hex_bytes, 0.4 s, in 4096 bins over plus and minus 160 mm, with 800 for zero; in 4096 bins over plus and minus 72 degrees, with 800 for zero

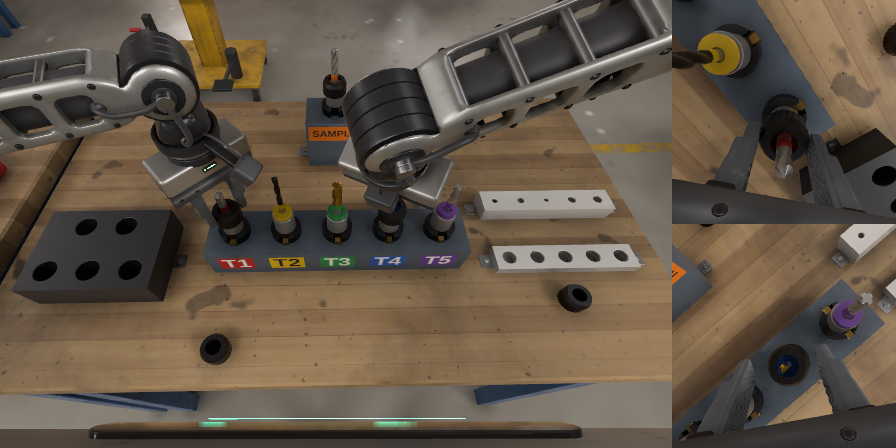R 84 355 283, 21 89 40, 89 0 -46, 53. L -163 391 279, 0 100 0, -73 0 -69, 41. Base. Head 0 57. Camera 519, 0 84 54, 100 0 0

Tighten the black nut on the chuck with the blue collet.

7EE7F881E80767D8028437F5803804801802D51FCF800800800800800
